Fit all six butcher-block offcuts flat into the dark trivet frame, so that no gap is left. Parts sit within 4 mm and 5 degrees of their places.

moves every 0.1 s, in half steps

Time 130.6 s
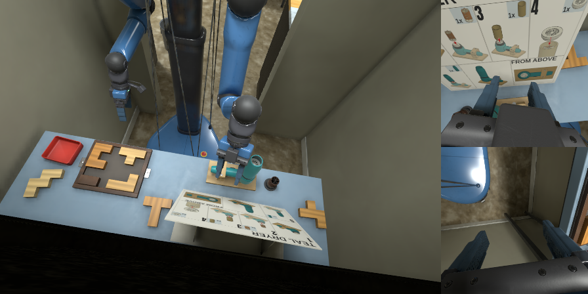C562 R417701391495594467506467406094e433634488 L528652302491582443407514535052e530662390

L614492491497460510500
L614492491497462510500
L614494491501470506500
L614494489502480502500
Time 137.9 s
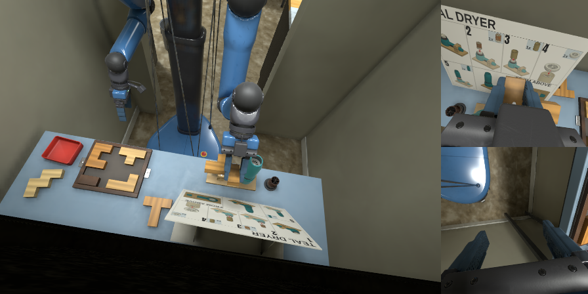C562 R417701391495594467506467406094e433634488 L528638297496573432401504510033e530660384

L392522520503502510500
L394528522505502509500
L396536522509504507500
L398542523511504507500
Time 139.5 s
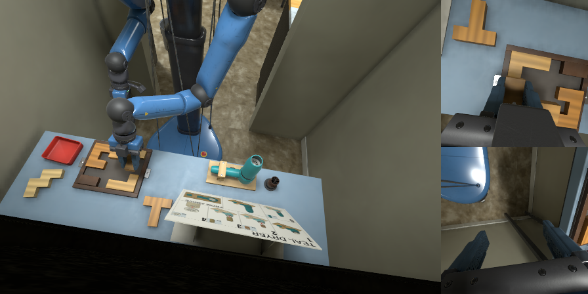C562 R417701391495594467506467406094e433634488 L438682320495592461401501513033e502657389

L410554524
L426550520
L446546515
L469532508
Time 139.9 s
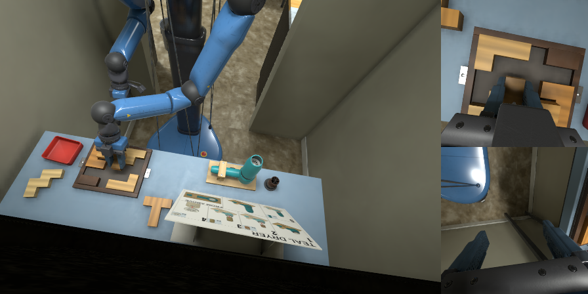C562 R417701391495594467506467406094e433634488 L423693325496592461401501514033e494654389

L488516502
hold
L502502500
hold
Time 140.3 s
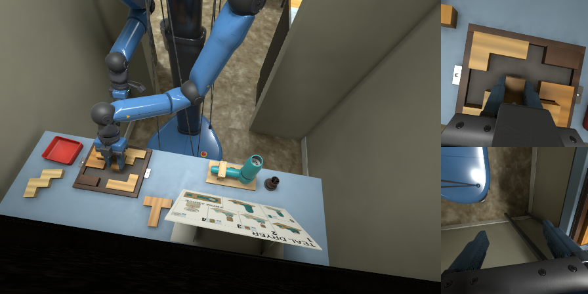C562 R417701391495594467506467406094e433634488 L423694325495592461401500514033e493654389

hold
L500500500502500500500
L500502498
L500504498
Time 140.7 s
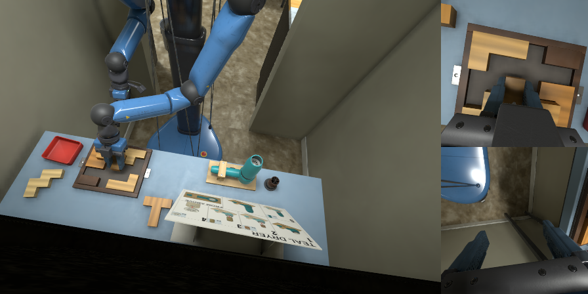C562 R417701391495594467506467406094e433634488 L423695324495592461401501514033e493653388

L500508500
L500512502
L500514502
L500514500
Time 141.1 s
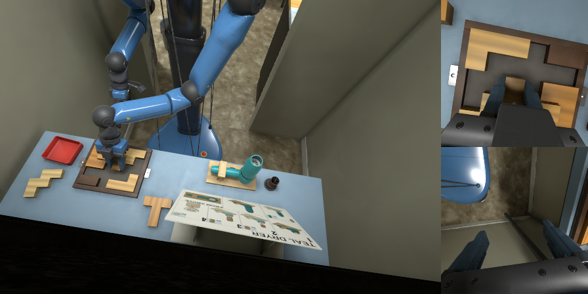C562 R417701391495594467506467406094e433634488 L423697325495592461401501514033e493654388

L502514500
L502510502
L500504502
L500502500
L500500500
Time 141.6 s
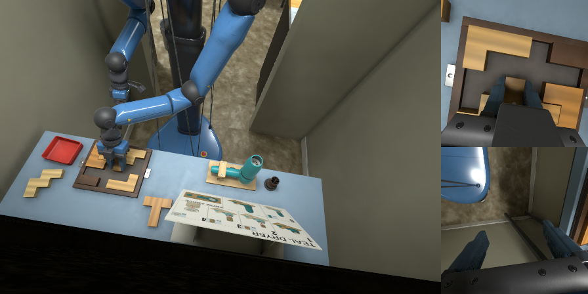C562 R417701391495594467506467406094e433634488 L423700325495592461401500514033e494654389

hold
hold
L500500500500500500519
hold
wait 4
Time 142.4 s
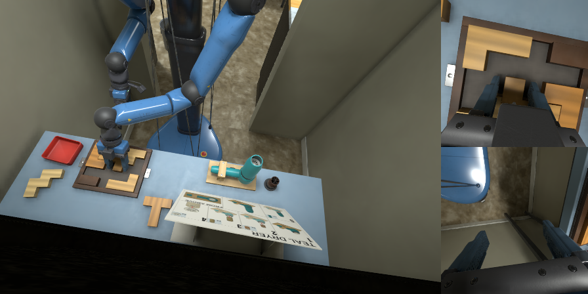C562 R417701391495594467506467406094e433634488 L423700325495592461401500514052e494654389

hold
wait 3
L500492500
L502482498
L507462493502492504500
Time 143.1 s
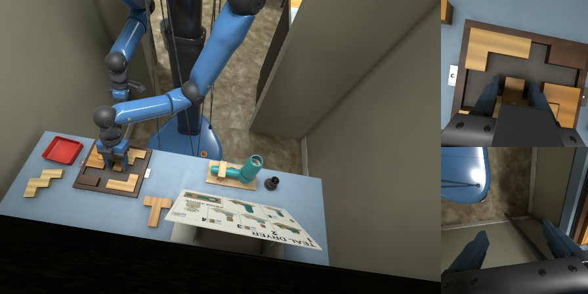C562 R417701391495594467506467406094e433634488 L423698324495592461401500514052e494654389

L516448486507480507500
L531456472512460513500
L545474460518442518500
L550486453521434519500
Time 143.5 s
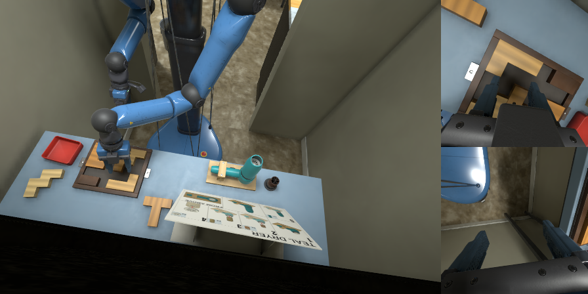C562 R417701391495594466506467406094e433634488 L431689317496595470403489478052e494652384

L552494451518434518500
L554500451518432514500
L552500453520432514500
L552500453520430512500
